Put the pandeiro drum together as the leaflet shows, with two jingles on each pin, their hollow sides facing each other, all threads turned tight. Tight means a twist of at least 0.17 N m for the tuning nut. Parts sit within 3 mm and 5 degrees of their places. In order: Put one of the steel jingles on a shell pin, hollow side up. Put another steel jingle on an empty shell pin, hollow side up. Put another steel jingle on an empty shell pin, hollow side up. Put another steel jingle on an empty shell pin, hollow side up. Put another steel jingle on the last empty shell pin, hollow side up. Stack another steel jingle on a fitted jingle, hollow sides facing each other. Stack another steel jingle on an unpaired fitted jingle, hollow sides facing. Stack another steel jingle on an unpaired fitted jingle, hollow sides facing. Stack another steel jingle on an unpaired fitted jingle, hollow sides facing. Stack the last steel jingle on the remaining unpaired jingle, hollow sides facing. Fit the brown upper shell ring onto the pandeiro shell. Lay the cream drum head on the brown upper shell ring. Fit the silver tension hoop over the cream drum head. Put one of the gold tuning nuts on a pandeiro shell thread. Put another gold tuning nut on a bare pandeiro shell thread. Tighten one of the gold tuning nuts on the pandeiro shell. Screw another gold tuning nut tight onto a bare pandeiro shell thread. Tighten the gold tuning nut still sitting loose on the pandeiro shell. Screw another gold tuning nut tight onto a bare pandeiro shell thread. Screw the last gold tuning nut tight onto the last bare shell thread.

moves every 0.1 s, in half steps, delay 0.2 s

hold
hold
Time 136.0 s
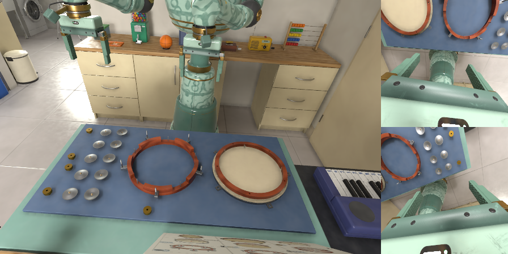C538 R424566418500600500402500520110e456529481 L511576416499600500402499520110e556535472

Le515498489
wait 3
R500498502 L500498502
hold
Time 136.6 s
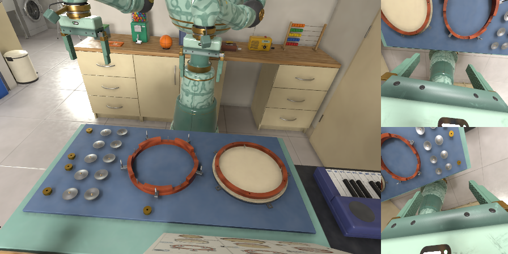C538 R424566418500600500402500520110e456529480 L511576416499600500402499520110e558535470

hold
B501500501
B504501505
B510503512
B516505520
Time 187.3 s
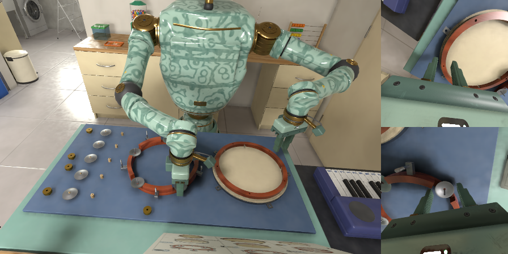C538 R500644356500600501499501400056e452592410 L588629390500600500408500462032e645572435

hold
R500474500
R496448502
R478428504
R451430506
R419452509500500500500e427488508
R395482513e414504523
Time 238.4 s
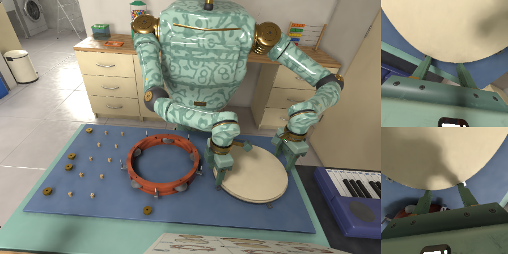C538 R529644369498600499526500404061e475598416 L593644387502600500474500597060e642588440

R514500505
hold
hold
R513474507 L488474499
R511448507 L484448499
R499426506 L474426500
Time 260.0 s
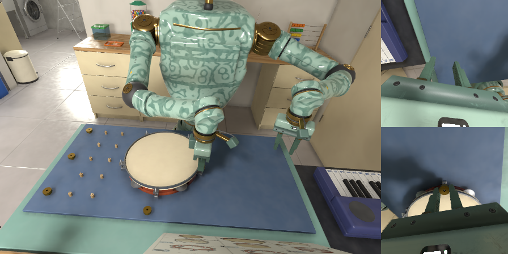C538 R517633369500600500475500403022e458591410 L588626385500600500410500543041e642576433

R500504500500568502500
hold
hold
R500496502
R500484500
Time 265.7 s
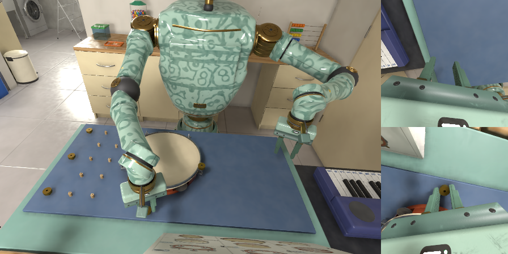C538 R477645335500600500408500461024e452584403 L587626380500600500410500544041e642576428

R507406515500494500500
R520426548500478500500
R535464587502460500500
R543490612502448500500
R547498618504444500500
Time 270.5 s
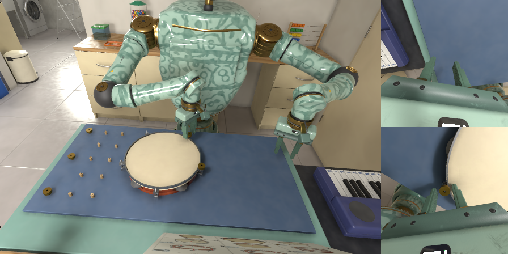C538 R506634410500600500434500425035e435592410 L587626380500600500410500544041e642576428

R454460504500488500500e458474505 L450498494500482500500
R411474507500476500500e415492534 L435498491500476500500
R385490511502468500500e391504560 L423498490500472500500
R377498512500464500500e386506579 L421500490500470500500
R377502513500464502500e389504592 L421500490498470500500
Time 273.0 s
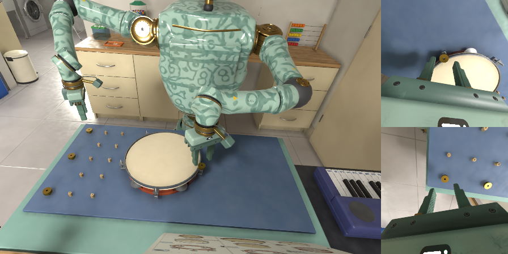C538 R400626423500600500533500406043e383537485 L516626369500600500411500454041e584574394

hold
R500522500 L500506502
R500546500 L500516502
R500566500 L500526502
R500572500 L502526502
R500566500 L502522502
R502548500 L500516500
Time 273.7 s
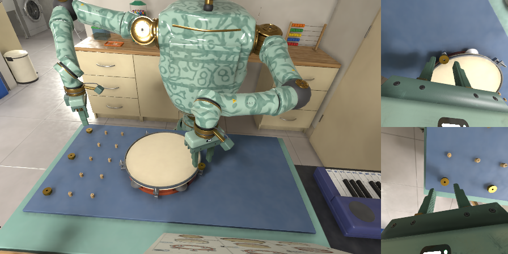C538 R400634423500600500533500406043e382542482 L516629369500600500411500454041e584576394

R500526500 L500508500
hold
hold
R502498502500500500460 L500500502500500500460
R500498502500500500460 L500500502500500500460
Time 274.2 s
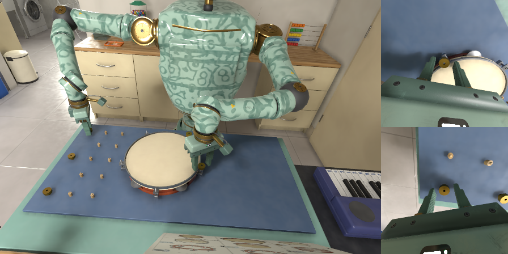C538 R400645423500600500533500406043e380549479 L516633370500600500411500454041e584578395

R500498502500500500460 L500500500500500500463
R500498500500500500490
R502500500500500500490
R500500500500500500490
hold
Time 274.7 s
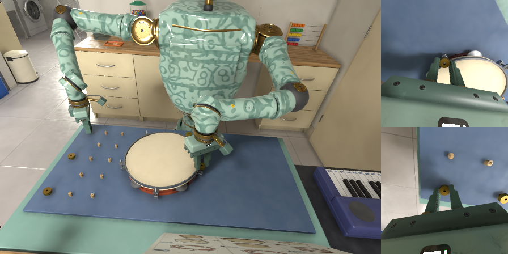C538 R400645423500600500533500406022e380549479 L516633370500600500411500454024e584578395

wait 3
R500476500
R502448500
R504418500500496502500e508456527
R510408499500488500500
R541428493500454500500
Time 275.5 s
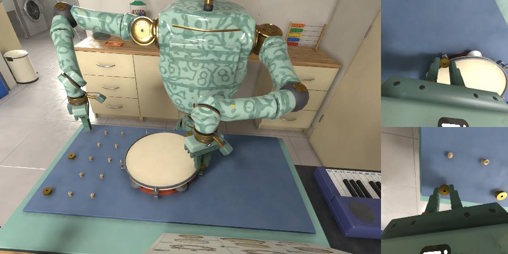C538 R400640423500600500533500406022e381545480 L516633370500600500411500454024e584578395

R571464487500420500500
R589490485500400500500
R593498485502396498500
R593500485502396498500
R594500483500396500500
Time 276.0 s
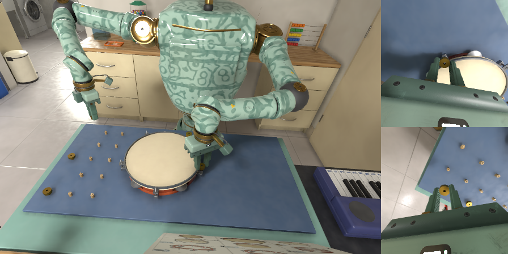C538 R413626421499600500574500433022e381545481 L516633370500600500411500454024e584578395

R594500483498398500500
R592500483500400500500e522608421
R593500485500398500500e535598412
R593498485500396500500
R589500485500400500500
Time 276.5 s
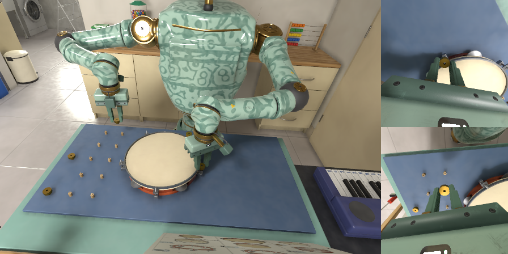C538 R437626417500600500598500519022e382572465 L516633370500600500411500454024e584578395

R583500484500406500500
R567500489500426498500
R549498494500448498500
R524498498500474500500
hold
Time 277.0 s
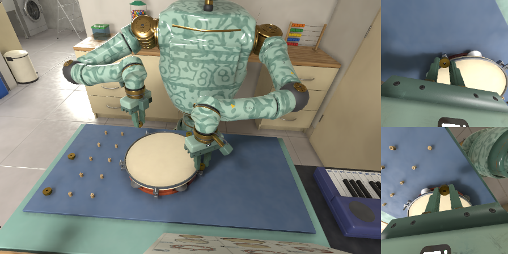C538 R459626413500600500549500587022e395589442 L516633370500600500411500454024e584578395

hold
R500500502500500498500
hold
R500500500500500500500
hold
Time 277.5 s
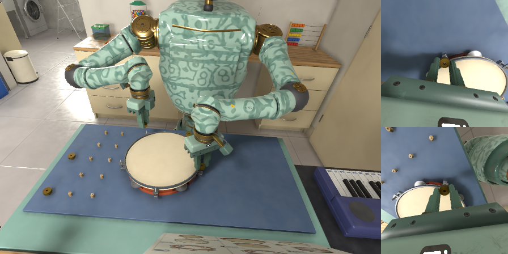C538 R462626413500600500539500592022e397591440 L516633370500600500411500454024e584578395

R502502498
R506504496
R508506497
R508506497
R508508499
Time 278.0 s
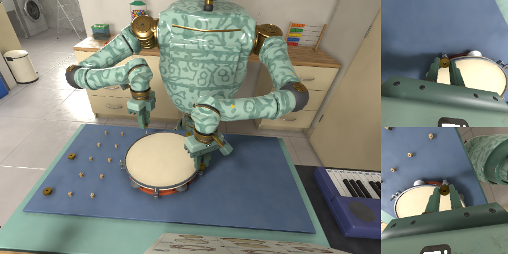C538 R463627412500600500539500592022e398591439 L516633370500600500411500454024e584578395

R504510498
R500510500
R500510500
R500510502
R500510502
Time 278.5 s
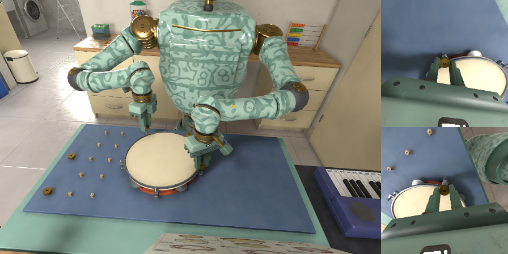C538 R464629411500600500539500592022e399593439 L516633370500600500411500454024e584578395

R500510500
R500510500e506514506
R500510500e506514506
R500510500e506512506
R500508500
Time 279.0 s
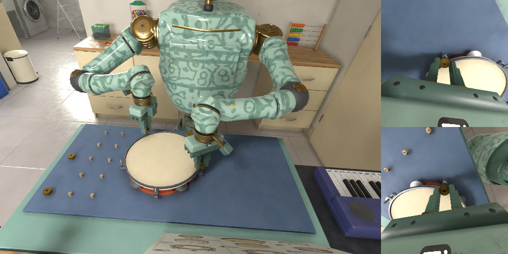C538 R464632412500600500539500592022e400596441 L516633370500600500411500454024e584578395

R500504502
hold
hold
R500502502500546500500 L500498500500538500500
R500502502500592500500 L500500500500576500500
R500502502500614500500 L500500500500596500500e497522508
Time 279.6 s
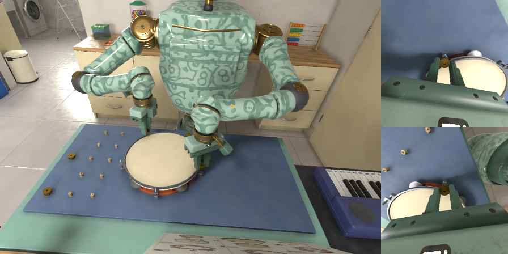C538 R464633411500600500541500591022e400598442 L516633370500600500410500455024e584578395

R500502502500614500500 L500500500500594500500
R500502502500614500500e494484494 L500498500500594500500
R500502502502618500500 L500498500500596498500
R500502502502616500500 L500498502500598498500
R500502502500616500500 L500500502500596500500e493522508
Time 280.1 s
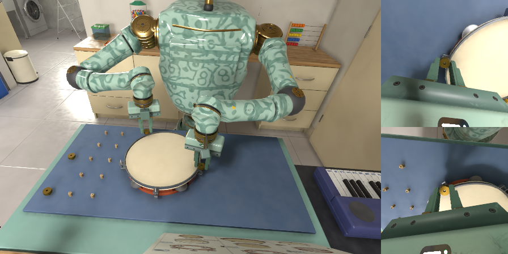C538 R464633411500600499599500515022e398592440 L516633370500600500407500537024e584583396

R500502502500616500500 L500500502500598500500
R500502502500616500500e496490498 L500498502500596498500
R500504502500616500500 L498498502500596498500
R500504502500616500500 L498500502500596500500
R500504502500616498500 L498500502500596500500e493522510
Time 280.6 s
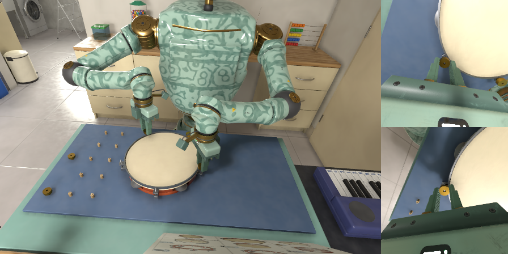C538 R464633411500600500563500422022e397587438 L516633369500600500469500595024e582587398

R500504502500616498500 L498498502500596500500
R500504502500614500500 L498498502500596500500
R500502502500616500500 L498500502500596500500e491520509
R500502502500616500500 L500500504500596500500
R500502502500616500500 L500498504502596500500
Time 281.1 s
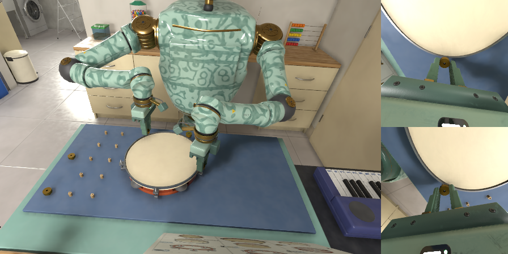C538 R464633411500600500466499406022e396583436 L516633369500600500552500585024e581592400

R500502502500616498500e498494500 L500498504502596498500e487518511
R500502502500616498500 L498500502500596498500
R500502502500614498500 L498500502500596500500
R500500502500616500500 L498498502502596500500e498502502
R502500502500616500500 L500498502502596500500
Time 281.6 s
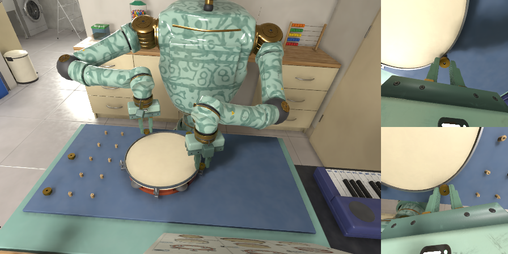C538 R464634411500600499402500481022e395580436 L516633369500600500599500516024e578597403

R502500502500608498513 L500498502500590500511e500498500
R502500502500568498500 L500498502500558500500
hold
R500500500500504500500
L500500500
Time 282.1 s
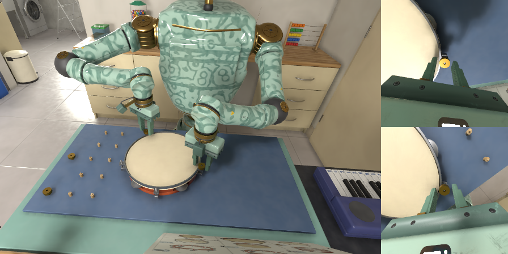C538 R464634412500600500419500559035e395577435 L516633370500600500586500449035e578597403

hold
R500498502
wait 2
R500500500500454500500 L500500502500464500500
R500500500500408500500 L500500502498426500500
R500500502500386500500e502516504 L502498500498408500500
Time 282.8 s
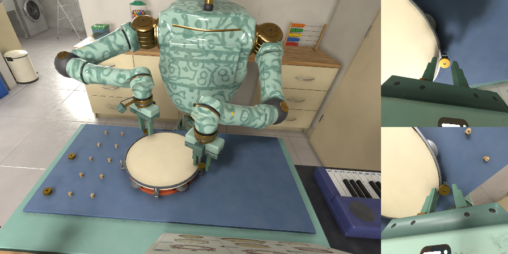C538 R464634411500600500420500559035e395577435 L516633370500600500586500450035e577597403

R500498502500386500500 L500498500500408500500
R500498500500384500500 L500498500500408502500
R500498500500384502500 L500498500500406502500
R502500502500386502500 L502498502500408500500e506486494
R502500500500386500500 L500500502500408500500
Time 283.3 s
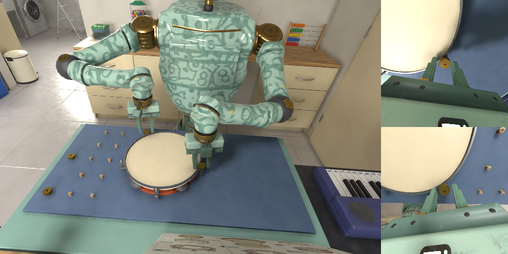C538 R464634411501600500405501470035e395580436 L516633370500600500597500523035e580593400

R500500500500386500500e503518508 L500500500500408500500
R500500502500384500500 L500498500500408502500
R500500502498384500500 L500498500500406502500
R500500500498386500500 L500500502500408500500
R500498500500384500500 L500500500500406500500e503486492
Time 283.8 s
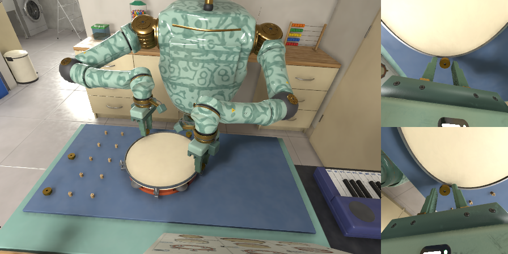C538 R464634411500600500477500403035e396584437 L516633370500600500549500587035e582589399

R500500502500384500500 L500498500500408500500
R500500502500384500500e506522506 L500498502500406502500
R500498500498384500500 L500496502500408502500
R500498500500384500500 L500498502500408500500
R500500500500384500500 L500498500500406500500
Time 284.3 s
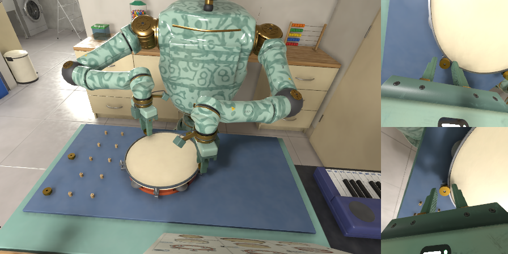C538 R464634412500600500572500430035e397588438 L516633369500600500468500595035e583584397

R500500502500386500500e507522509 L500500500500408502500e502488496
R500500502498384500500 L502500500500408502500
R500500502498384500500 L502500502500408500500
R500500500500386500500 L500498502500406500500
R500498500500386502500e511524507 L500498502500406502500
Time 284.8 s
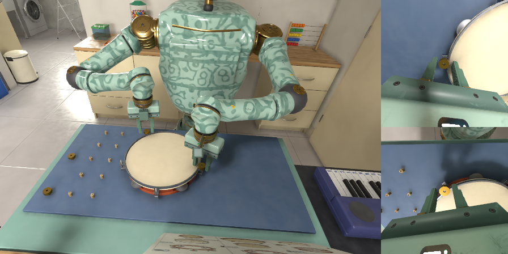C538 R464634411500600500596500527035e398593440 L516633370500600500408500540035e584580395

R500498500500386500500 L500498500500408502500
R502500502500386500500 L500498500500408500500
R500500502500392500465 L500498500500412500465e500488496
R500500502500428500500 L500498500500444500500
L500500502500478502500
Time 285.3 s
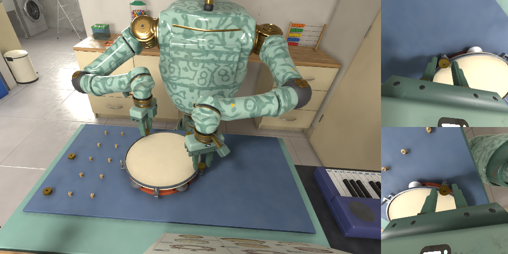C538 R464634411500600500527500596035e401598442 L516633370500600500409500459035e584574394

R502500500500494500500
L500498502500500500500
hold
hold
hold
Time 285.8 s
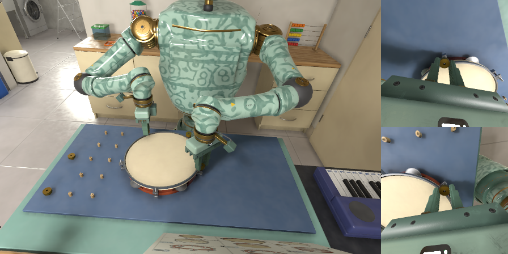C538 R464634412500600500495500600024e402600442 L516633370500600500423500437022e584574394

hold
R500500500500548500500 L500500502500546500500
R500500500498594500500e492484495 L500500502500592500500
R502500500500614500500 L500500502500614500500
R502500500500614500500 L500500502500616500500
R502500500500616500500e492478493 L500500502500616498500
R500500500500616500500 L500500502500616498500
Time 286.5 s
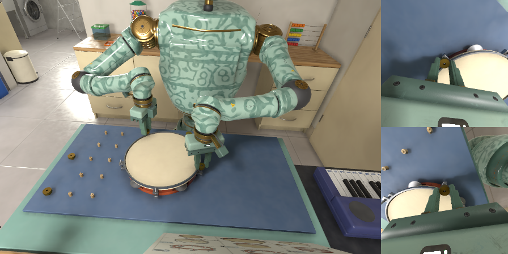C538 R464634412500600500545500589024e400597441 L516633370500600500401500483022e585577394

R500500500498614500500 L500500502502616498500e493526508
R500500500498616500500 L500500502502618498500
R502500500500614500500 L500500500500616498500
R502500500500614500500e496486494 L500500500500616500500
R500500500500614500500 L500500500500614500500
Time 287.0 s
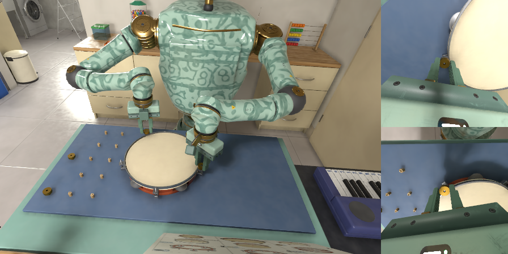C538 R464634412500600500600500507024e398591439 L516633370500600500435500576022e583582396

R500500500500616500500 L500500500500616500500e493526510
R500500500500616500500 L502500500500616500500
R500500500500616500500 L502500500500616498500
R500500500500616500500 L502500500500616498500e491522511
R500500500500614500500 L500500500500614498500
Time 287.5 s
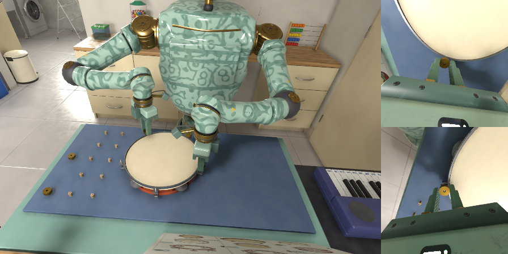C538 R464634412500600500557500418024e397587438 L516633370500600500532500595022e582588398

R500500500500614500500e498492498 L500500500500614500500
R500500500500616500500 L500500500500616500500
R500500500500616500500 L500500500500616500500
R500500500500614500500 L500500500500614498500e487524511
R500500500500614500500 L500500500500614498500
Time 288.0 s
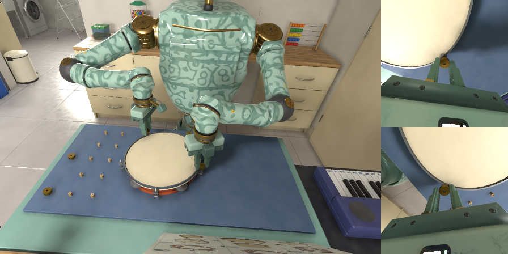C538 R464634411500600500458500409024e396583436 L516633370500600500598500520022e580593401

R500500502500616500500 L500502500500616498500
R500500502500614500500 L500502500500616500500e498506506
R502500502500616500500 L500502500500616500500
R502500500500616500500 L500502500500614500500e502500500
R502500502500606500511 L500502500500606498513
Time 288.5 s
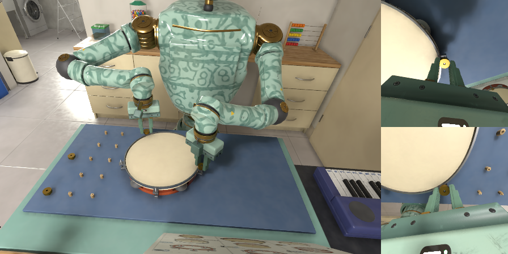C538 R464634411500600500401500489024e395579435 L516633370500600500568500426022e578597403

R502500502500568500500 L500502500500568500500
R500500500 L500500502500528500500
R500500500500504500500
hold
hold
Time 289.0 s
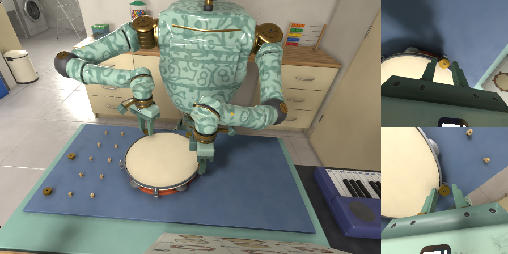C538 R464634411500600500418500557035e395577434 L516633370500600500502500400035e577598403

hold
R500498502500450500500e500512506 L500498500500450500500
R500498502500400500500 L500498500500400500500
R500500502500376500500 L500498500500376502500
R502500500500376500500 L500500502500376502500
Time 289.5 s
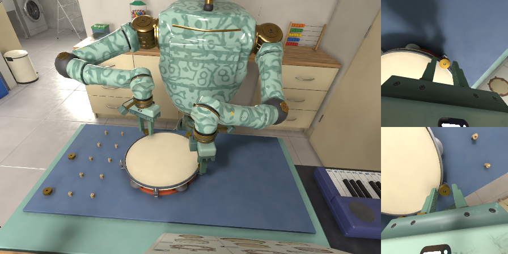C538 R464634412500600500407500537035e395578435 L516633370500600500525500403035e578598403

R502498500500376500500 L500498502500376502500e511480491
R500498500500376500500 L500498500500374500500
R498500502500376500500 L500498500500376500500
R500500500500376500500e502520506 L500500502500378500500
R500500500500376500500 L502498502500376502500
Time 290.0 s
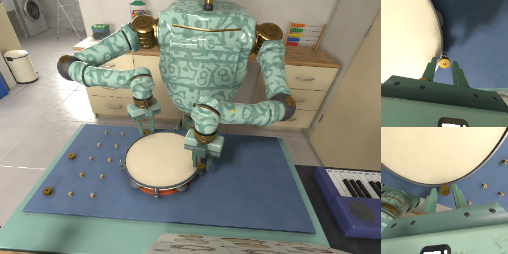C538 R464634411500600500426500433035e396581436 L516633370500600500598500480035e581591400

R500500502500376500500 L502498500498376502500e509482493
R500498502498376500500 L500498500500376500500
R500498502498376500500 L498498502500376500500
R500500500500374500500 L500500502500374500500
R500500500500376500500e506522506 L502500500500376502500
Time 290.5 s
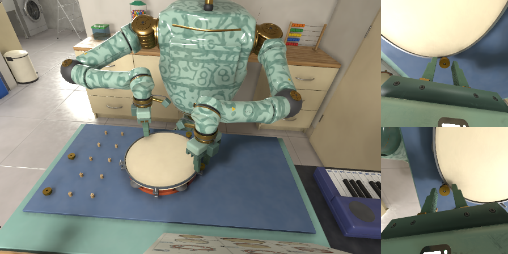C538 R464634412500600500528500404035e396585437 L516633370500600500561500579035e583586397

R500500502500376500500 L502498500500376502500
R500500502498376500500 L500498502500376500500
R502498500498376500500 L500496500500376500500e500480494
R500500500500374500500 L500498500500374502500
R500500500500374500500e509524509 L500500502500374502500
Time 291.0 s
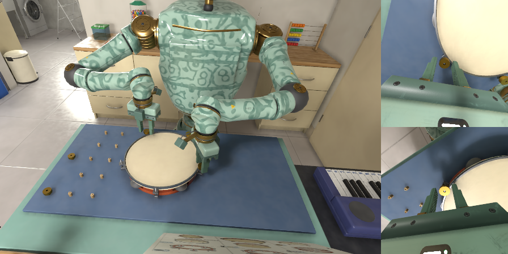C538 R464634412500600500598500482035e397590439 L516633370500600500456500590035e584579395

R500500500500378500500 L500498502500378500500
R500498502498376500500 L500498502500376500500
R500498502498376500500e511524509 L500498500500376502500
R500500500500376502500 L500498500500376502500
R500500500500386502465 L500498500500386502465
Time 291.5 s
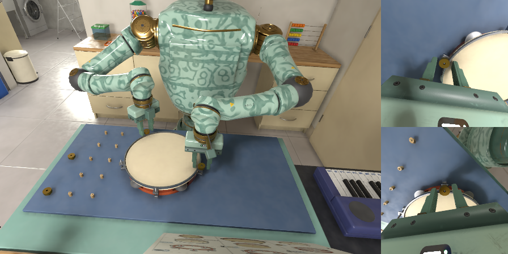C538 R464634411500600500558500581035e399595441 L516633370500600500400500499035e584573394

R500500500500426500500 L500498500500426500500
R500500502500470500500 L500500502500470500500
R500500502500494500500 L500500502500494500500
hold
hold
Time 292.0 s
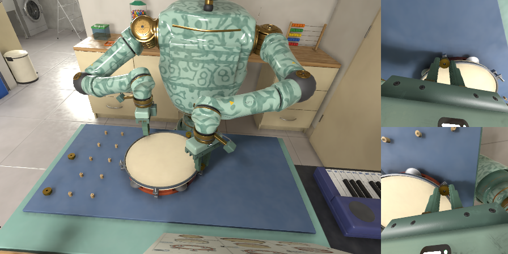C538 R464634411500600500495500600022e401599442 L516633369500600500423500437024e584568393

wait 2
R500500502500546500500e498496500 L500500502500546500500
R500500502500592500500 L500500502500592500500
R500500502500614500500 L500500502500612500500
R500500502500614500500e490478493 L500500502500614500500e502530506
R500500502500614500500 L500500502500616500500
R500500502500614500500 L500500502500616498500
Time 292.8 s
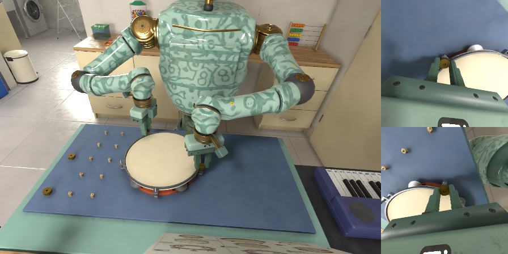C538 R464634411500600500545500589022e400596441 L516633369500600500401500483024e584571393

R500500502500614500500 L500500502500616498500
R502500502500614500500e494486494 L500500502500614498500
R502500502500614500500 L500500502500612498500
R502500502500612500500 L500500502500612498500e495528508
R502500502500614500500 L500500502500614500500
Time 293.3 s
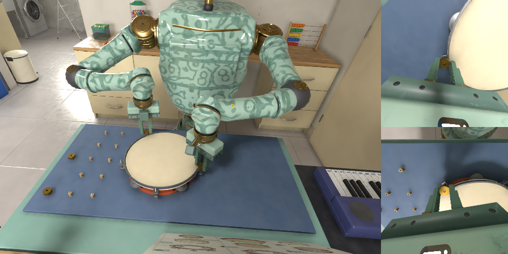C538 R464634411500600500600500507022e398591439 L516633370500600500435500576023e584577395

R502500502500614500500 L500500502500614500500
R502500502500614500500 L500500502500614500500
R502500502500614500500e496492498 L500500502500614498500
R502500502500614500500 L500500500500616498500
R502500502500614500500 L500500500502614498500
